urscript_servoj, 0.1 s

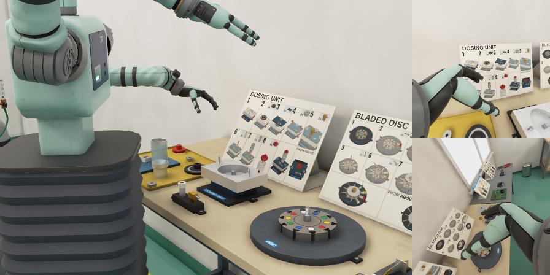R joints -11 147 37 137 -122 49 -5, 404 -145 546, 61 66 -43, 57 -75 -33, 81, tips 13 -10 103, 18 89 104, 3 90 105. L joints -35 54 23 116 72 -37 66, 334 481 237, 49 -53 -69, -73 -68 0, 71, tips 13 2 106, 20 -81 106, 6 -83 106. Torso joints 435. Base. Camera 325 -1212 610, 0 96 -27, 100 -1 -2
servoj([-0.1835, 2.5594, 0.6469, 2.3907, -2.1267, 0.8612, -0.0848]) # right
rq_move(0) # right
set_thumb([0.013, -0.010, 0.103]) # right
set_index([0.018, 0.089, 0.104]) # right
set_middle([0.003, 0.090, 0.105]) # right
servoj([-0.6186, 0.9493, 0.3984, 2.0242, 1.2634, -0.6529, 1.1583]) # left
rq_move(31) # left
set_thumb([0.013, 0.002, 0.106]) # left
set_index([0.020, -0.081, 0.106]) # left
set_middle([0.006, -0.083, 0.106]) # left
set_torso([0.435])
set_base([0.000, 0.000, 0.0000])

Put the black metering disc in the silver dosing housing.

servoj([-0.6281, 0.9505, 0.3701, 1.9964, 1.2781, -0.6218, 1.0891]) # left
rq_move(36) # left
set_thumb([0.013, 0.004, 0.105]) # left
set_index([0.020, -0.083, 0.105]) # left
set_middle([0.006, -0.081, 0.106]) # left
set_base([0.000, 0.000, -0.0004])
